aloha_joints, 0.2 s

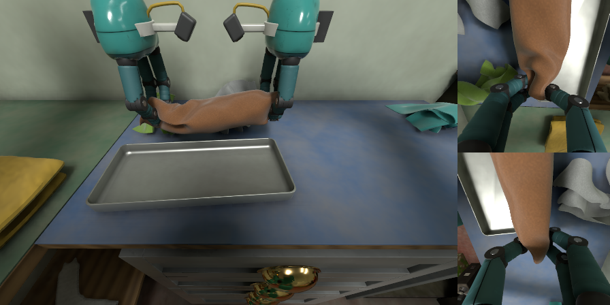R joints 82 42 -72 97 84 -87 71, 447 -77 908, 0 0 -100, 100 1 0, 0, tips 0 -6 143, 12 11 143, -12 5 148. L joints 116 46 -120 103 110 -51 65, 442 123 909, 1 0 -100, -100 1 -1, 1, tips 0 15 145, 12 -4 147, -12 -1 147. Torso joints 486. Base. Head 0 43. Camera 191 0 1048, 73 0 -68, 0 -100 0
[2.021, 0.804, -2.096, 1.790, 1.919, -0.884, 1.131, 0.00, 0.000, 0.015, 0.145, 0.012, -0.004, 0.147, -0.012, -0.001, 0.147, 1.439, 0.725, -1.254, 1.692, 1.458, -1.524, 1.244, 0.00, 0.000, -0.006, 0.143, 0.012, 0.011, 0.143, -0.012, 0.005, 0.148, 0.486, 0.000, 0.000, 0.000, -0.001, 0.749]

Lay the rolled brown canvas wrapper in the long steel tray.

[2.026, 0.816, -2.103, 1.819, 1.905, -0.875, 1.149, 0.00, 0.000, -0.004, 0.136, 0.012, 0.013, 0.139, -0.012, 0.014, 0.138, 1.436, 0.725, -1.254, 1.711, 1.455, -1.525, 1.262, 0.00, 0.000, 0.007, 0.136, 0.012, 0.006, 0.142, -0.012, -0.015, 0.139, 0.486, 0.000, 0.000, 0.000, -0.001, 0.749]
